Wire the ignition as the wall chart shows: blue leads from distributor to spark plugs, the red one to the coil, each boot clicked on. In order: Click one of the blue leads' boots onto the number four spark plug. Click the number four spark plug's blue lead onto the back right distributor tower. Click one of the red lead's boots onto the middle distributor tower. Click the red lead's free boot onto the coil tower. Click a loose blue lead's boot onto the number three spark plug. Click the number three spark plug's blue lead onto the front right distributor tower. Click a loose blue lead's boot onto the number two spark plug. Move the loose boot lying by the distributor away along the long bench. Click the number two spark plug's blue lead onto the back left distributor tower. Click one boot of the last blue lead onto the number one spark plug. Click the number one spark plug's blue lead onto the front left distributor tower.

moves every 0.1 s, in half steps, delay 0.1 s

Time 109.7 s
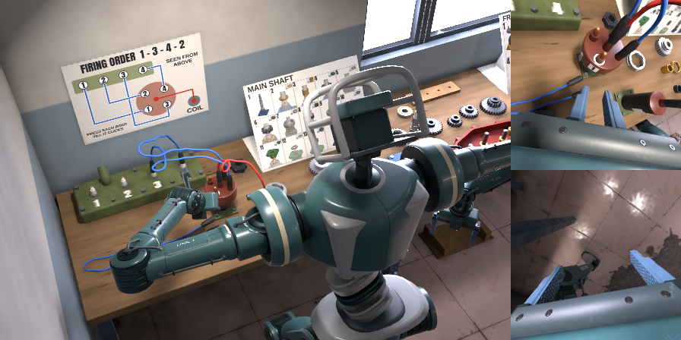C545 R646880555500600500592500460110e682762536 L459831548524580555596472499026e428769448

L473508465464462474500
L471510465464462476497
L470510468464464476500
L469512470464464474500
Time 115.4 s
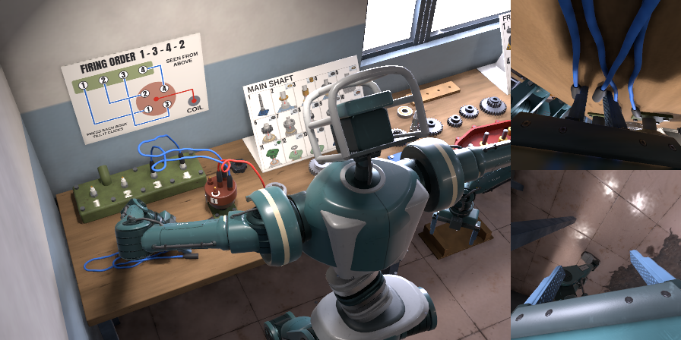C545 R646880555500600500592500460110e682762536 L443861536564576500500500600026e424777476

L500502500501500502474
hold
hold
hold
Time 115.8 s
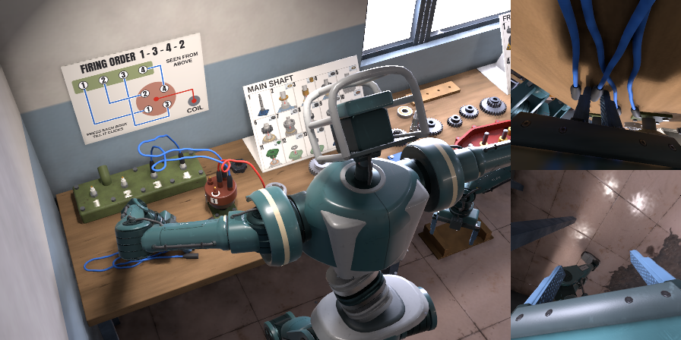C545 R646880556500600500592500460110e682762536 L443861537564577500500500600017e424777476

hold
hold
L493492498
L483482499501502502500
L463464504507508508500
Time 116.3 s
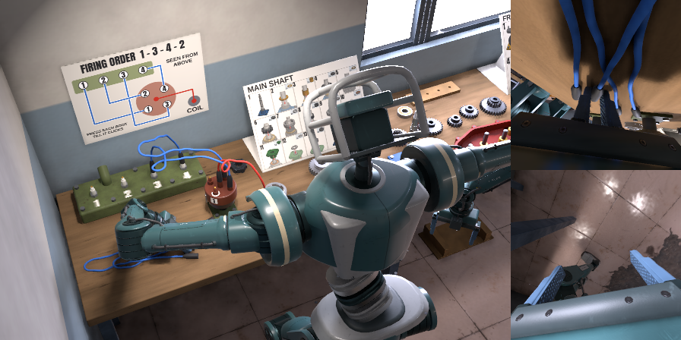C545 R646880556500600500592500460110e682762536 L442860536564577500500500600016e424776475

L449452505514516516500
L441446505519522525500
L437444507523526530500
L433442508526530533500
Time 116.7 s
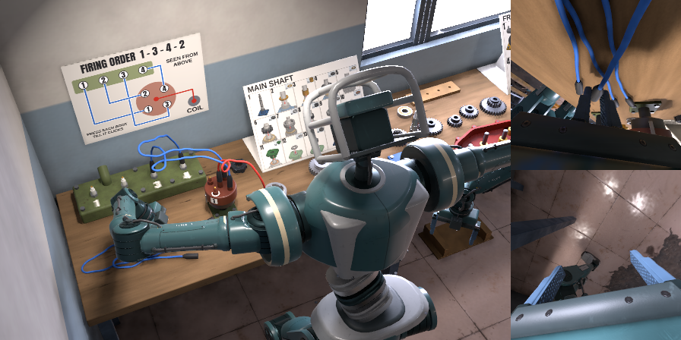C545 R646880555500600500592500460110e682762536 L432851537555584502511491599016e423773471

L432442511529530535500
L433444514529530536500
L434446516529530535500
L433446521529532535500
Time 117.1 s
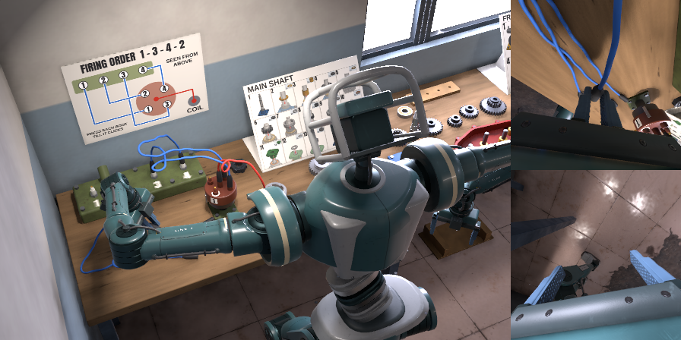C545 R646880555500600500592500460110e682762536 L416837540530595513540475588016e424769463

L434448524527530535500
L437448532527530537500
L440450540529530536500
L445454548529530535500
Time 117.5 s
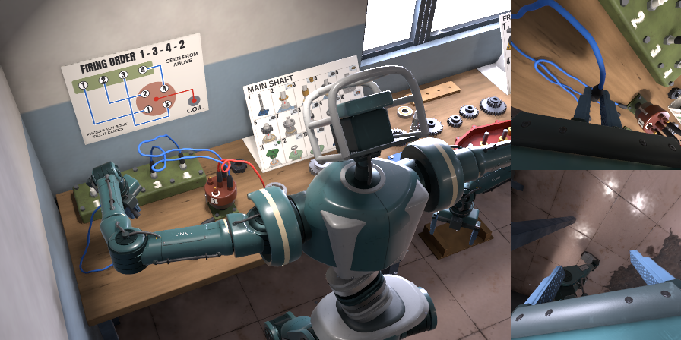C545 R646880555500600500592500460110e682762536 L402826546509595530566472570016e424767460

L450458557529530535500
L455462566529532536500e498494513
L459464571529530536500e499494517
L464468575529530536500e498498524
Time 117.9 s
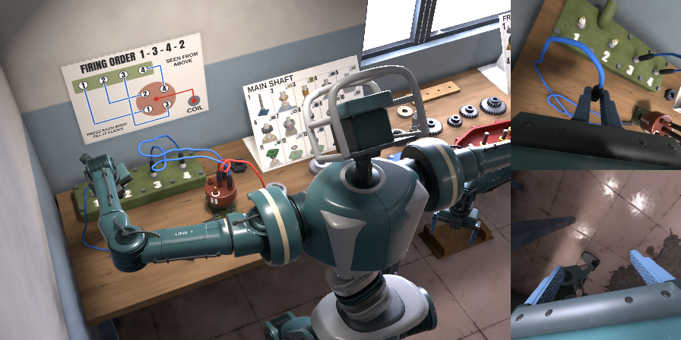C545 R646880556500600500592500460110e682762537 L392817559495587550586479547016e424766463

L467470577529530536500e497502528
L470470578528530533500e497502535
L470472578525526530500e496502544
L471474575518518523500e498502556
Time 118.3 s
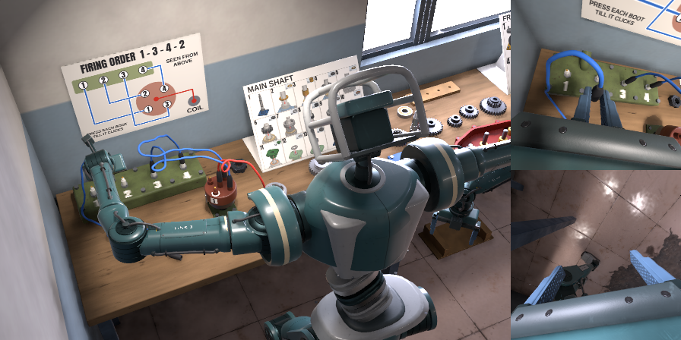C545 R646880555500600500592500460110e682762536 L385810576488572569597494523016e423767471

L475476568511510515500
L481482551506506506500
L489490529
L494494513
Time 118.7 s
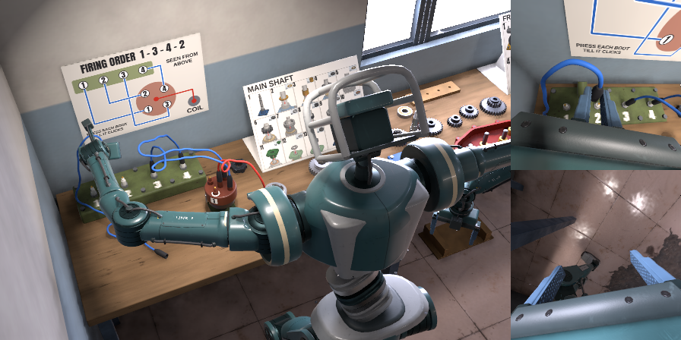C545 R646880556500600500592500460110e682762536 L380805589487565575599501516016e424767482

hold
L500500500
hold
hold
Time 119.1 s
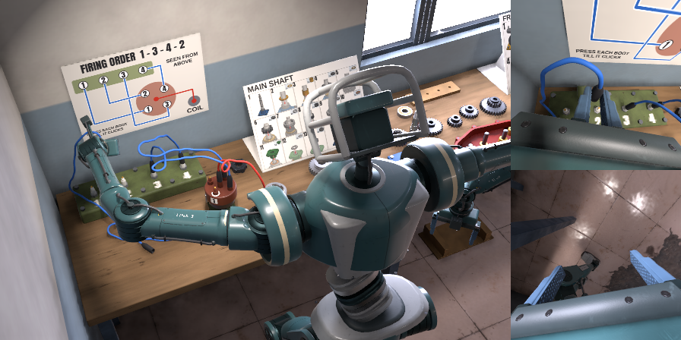C545 R646880555500600500592500460110e682762536 L380805590487564575599501516016e424767483

hold
hold
hold
hold
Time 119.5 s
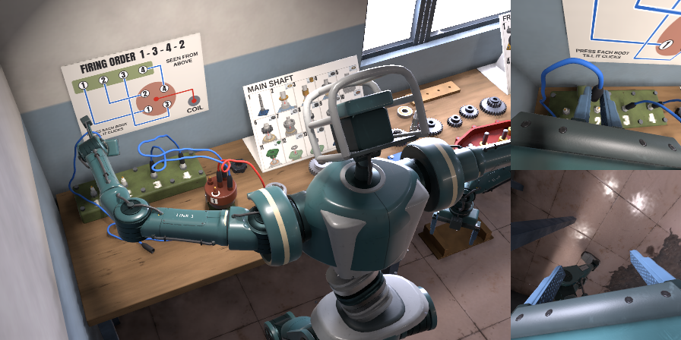C545 R646880556500600500592500460110e682762536 L380805590487565575599501516016e424767483

hold
hold
hold
hold
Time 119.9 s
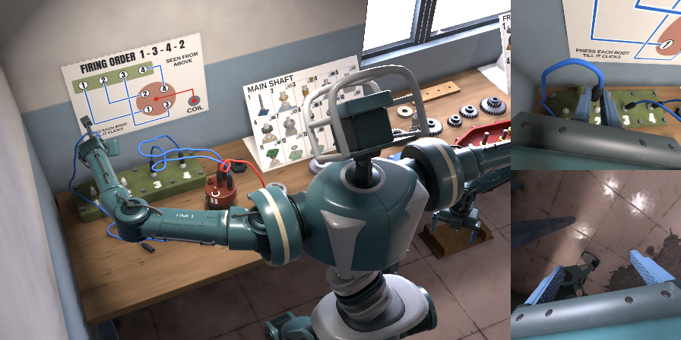C545 R646880556500600500592500460110e682762536 L380805590487565575599501516016e424767483

hold
hold
hold
hold
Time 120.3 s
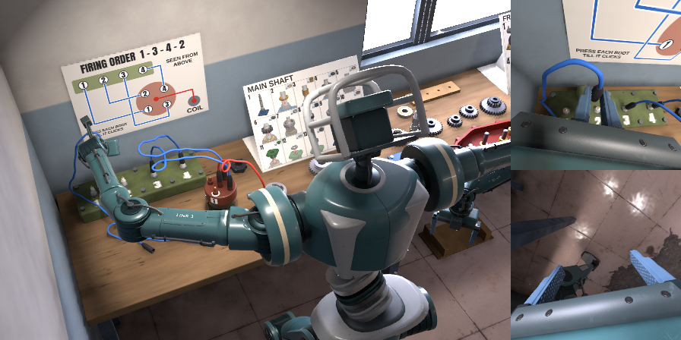C545 R646880556500600500592500460110e682762536 L380805590487565575599501516016e424767483

hold
hold
hold
hold
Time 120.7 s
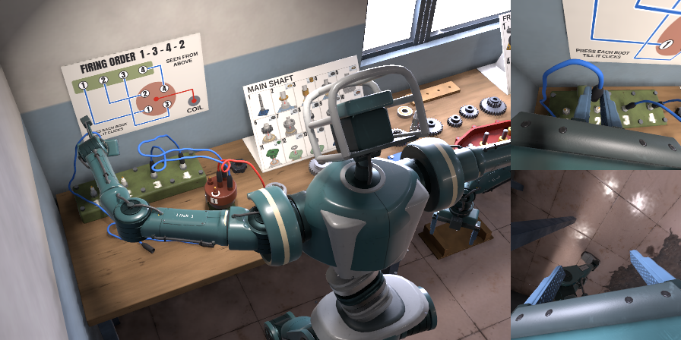C545 R646880556500600500592500460110e682762536 L380805590487565575599501516016e424767483

hold
hold
hold
hold
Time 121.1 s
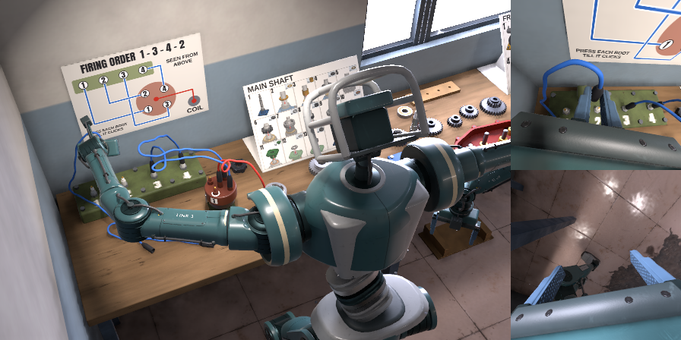C545 R646880556500600500592500460110e682762536 L380805590487565575599501516016e424767483

hold
hold
hold
hold
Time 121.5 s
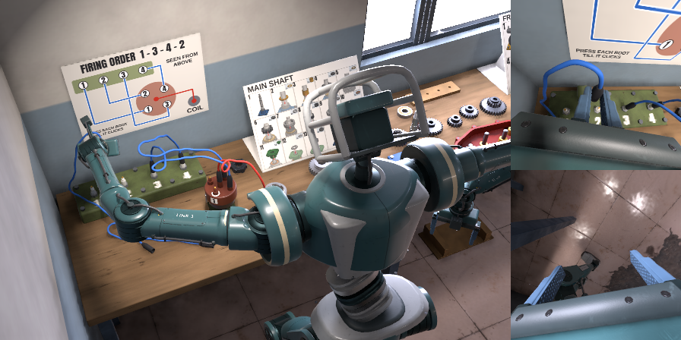C545 R646880556500600500592500460110e682762536 L380805590487565575599501516016e424767483

hold
hold
hold
L500502500
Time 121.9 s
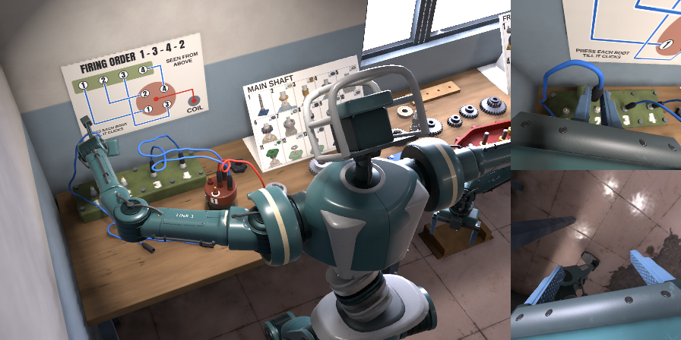C545 R646880556500600500592500460110e682762536 L380805590487565575599501516016e424767483

L503508497
L508520493
L514542485
L521560480501502502500
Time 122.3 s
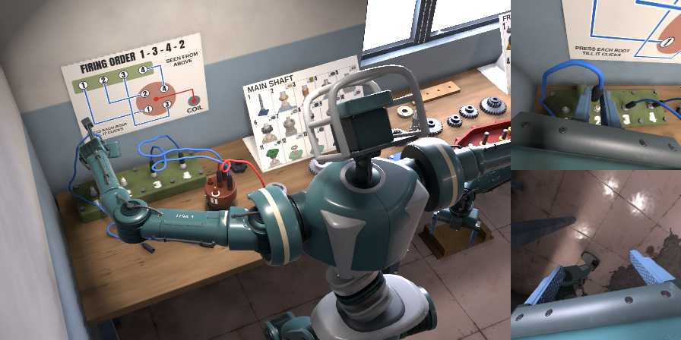C545 R646880556500600500592500460110e682762536 L381808589487565575599501516016e423769480

L524572483501504502500
L524576490500504500500
L521568506500504500500
L513552521500504500500e503514527
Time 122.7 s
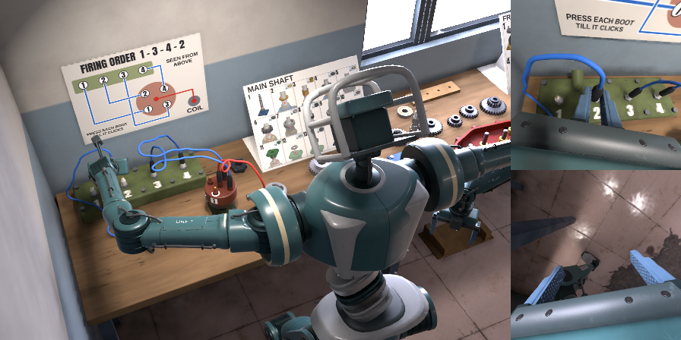C545 R646880555500600500592500460110e682762536 L385824586488564576599502514016e423774478

L506530525
L501512521498502501500
L499504511
hold
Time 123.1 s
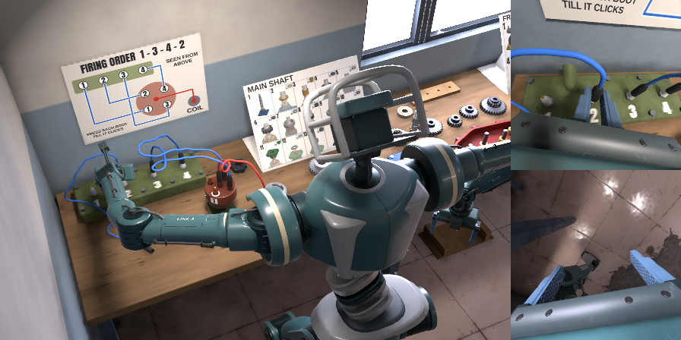C545 R646880556500600500592500460110e682762536 L387830591490565576599502512016e424775484

hold
hold
hold
hold
